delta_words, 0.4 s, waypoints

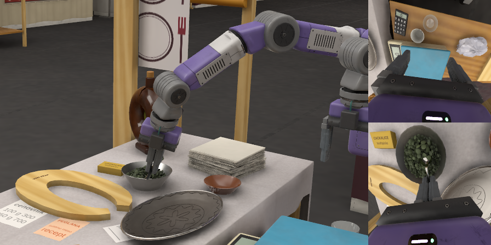R -60 541 1475, -19 96 20, 96 23 -17, 6. L 364 417 1223, 0 100 0, 85 0 -53, 94. Camera 616, 1 27 96, 100 -4 0

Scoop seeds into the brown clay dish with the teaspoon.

R right 30 up 2 near 2 cw 16 close 6 L right 0
